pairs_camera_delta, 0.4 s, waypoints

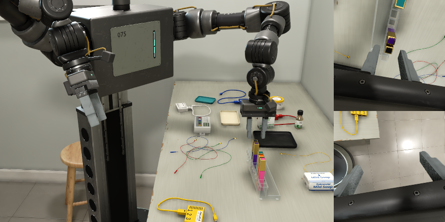R -172 18 933, 34 93 9, 2 9 -100, 110. L 305 81 1279, 1 93 36, -100 0 3, 36. Camera 1500, -1 -92 -39

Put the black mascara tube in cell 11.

R: position x=+0 y=+0 z=+0 rotation rx=+0.0 ry=+0.1 rz=+0.0 | L: position x=+0 y=+6 z=+4 rotation rx=+0.2 ry=+0.0 rz=+0.1
